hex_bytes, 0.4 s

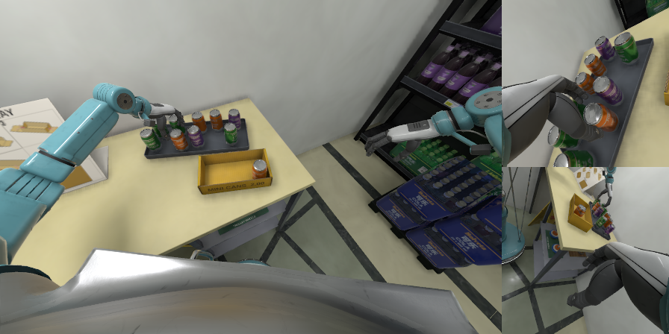R 431 427 339, 0 100 0, -94 0 34, 67, tips 15 6 125, 21 88 126, 4 88 125. L -297 454 483, 0 100 0, -41 0 -91, 67, tips 15 -6 125, 21 -88 126, 4 -88 125. Base. Camera 1419, 0 83 56, 100 0 0

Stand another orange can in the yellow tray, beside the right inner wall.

8008008008008008004D08008008008008008008008008008027FB8EF800800800A8F8017548018008CD8018008CB801800800800
